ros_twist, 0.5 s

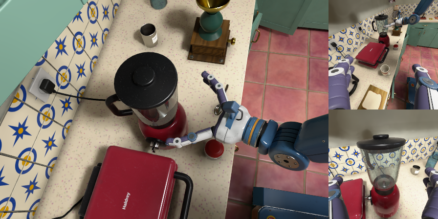R 666 -307 304, 92 -33 -23, -34 -94 0, 126, tips 0 -94 133, 12 92 135, -12 92 135. L 542 252 388, 32 -82 -47, -95 -29 -15, 126, tips 0 75 145, 12 -74 147, -12 -74 147. Camera 618 -92 821, 18 -36 -92, -98 -17 -12

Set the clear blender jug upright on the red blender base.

finished: true
